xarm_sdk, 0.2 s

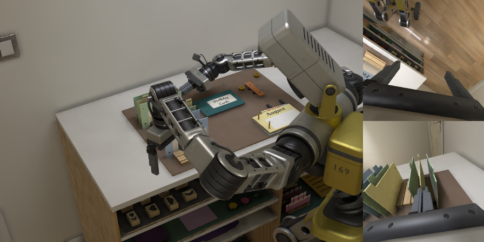R 647 -92 90, 39 85 -35, 91 -42 0, 1. L 323 360 245, 0 0 -100, 0 100 0, 110. Base. Camera -407 1191 1172, 51 -63 -59, -80 -60 -5
right.set_servo_cartesian([647.1, -92.2, 89.9, -179.8, -69.8, 65.1])
right.set_gripper_position(8)
left.set_servo_cartesian([322.5, 359.8, 244.9, 180.0, 0.0, -180.0])
left.set_gripper_position(850)
base.move(0.0, 0.0, 0.0)

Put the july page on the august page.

right.set_servo_cartesian([646.3, -94.0, 99.5, -179.8, -69.8, 65.0])
right.set_gripper_position(0)
